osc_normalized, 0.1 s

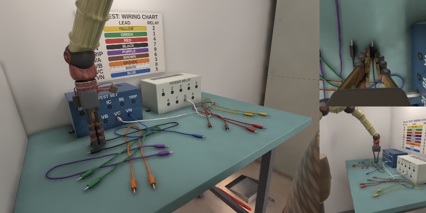R 709 193 23, 0 0 -100, 97 -25 0, 11. Base. Camera 138 338 309, 76 -56 -32, -61 -79 -7

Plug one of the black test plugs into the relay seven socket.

[-0.005, -0.080, 0.117, 0.011, -0.003, -0.069, 1.00, 0.000, 0.000, 0.000]
